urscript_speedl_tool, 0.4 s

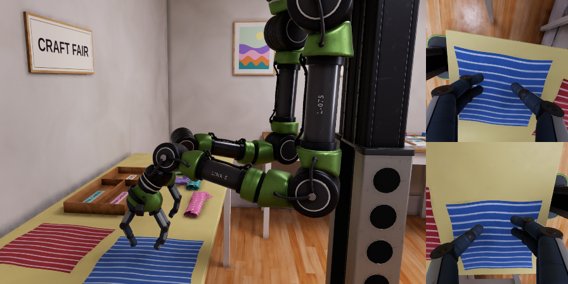R -160 419 1055, 0 100 0, 100 0 -6, 47, tips 0 -32 146, 12 31 146, -12 31 146. L -172 419 847, 0 100 0, -100 0 6, 46, tips 0 32 145, 12 -31 146, -12 -31 147. Base. Camera 1326, 0 18 98, 100 -1 0

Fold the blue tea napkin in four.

speedl(in_tool([0.001, 0.000, 0.000, 0.00, 0.00, 0.00]), a=5) # right
rq_move(161) # right
set_thumb([0.000, 0.000, 0.000]) # right
set_index([0.000, 0.000, 0.000]) # right
set_middle([0.000, 0.000, 0.000]) # right
speedl(in_tool([-0.001, 0.000, 0.000, 0.00, 0.00, 0.00]), a=5) # left
rq_move(161) # left
set_thumb([0.000, 0.000, 0.000]) # left
set_index([0.000, 0.000, 0.000]) # left
set_middle([0.000, 0.000, 0.000]) # left
set_base([0.001, 0.071, -0.002])
